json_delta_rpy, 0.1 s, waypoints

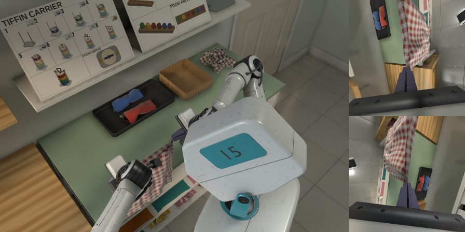R 368 -201 1072, 55 -17 -82, 78 -26 57, 2. L 454 59 1071, 54 -17 -82, -78 26 -57, 2. Base. Camera 41 410 1942, 32 -59 -74, -87 -49 0

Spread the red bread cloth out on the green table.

{"right": {"position": {"x": -5.1, "y": -12.7, "z": -5.3}, "rotation": {"roll": 0.5, "pitch": 2.5, "yaw": -1.3}, "grip": 0.00}, "left": {"position": {"x": 1.1, "y": -12.7, "z": -5.5}, "rotation": {"roll": 0.5, "pitch": 2.4, "yaw": -1.4}, "grip": 0.00}, "base": {"forward": 0.4, "left": -0.1, "turn_left": 0.0}}
